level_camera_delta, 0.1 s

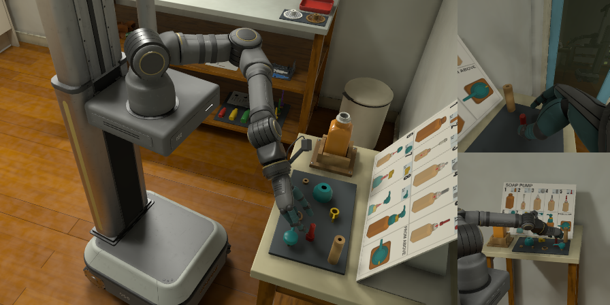R 193 745 593, 66 71 -24, -35 0 -94, 24, tips 13 14 105, 13 64 106, 5 37 62. Base. Camera 812, 2 68 74, 100 -3 0

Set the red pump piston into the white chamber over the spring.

R510510497500500500493t500505500i500494500m500500500 B500500500
